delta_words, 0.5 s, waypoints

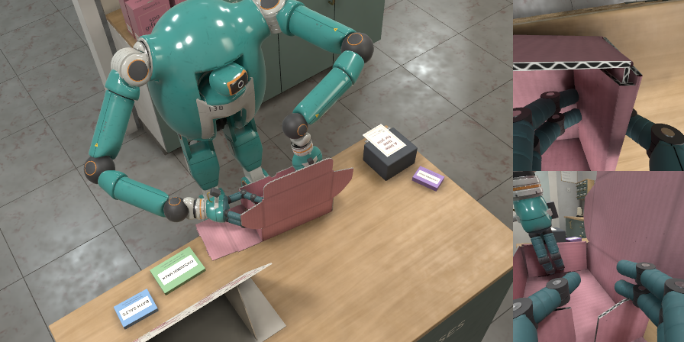R -100 1374 989, 100 3 0, 0 -10 -99, 36, tips 0 -28 145, 12 27 146, -12 24 146. L 73 1429 1098, 25 95 -17, 90 -16 41, 22, tips 0 13 144, 12 -28 146, -12 -24 147. Base. Camera 1459, -6 77 63, 100 8 0

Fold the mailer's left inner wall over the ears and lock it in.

R down 13 near 1 tipaway 1 open 3t500499500i500500500m500502501 L right 3 down 2 tipnear 1 tipleft 3 close 22t500479491i500521495m500523493 B500500500
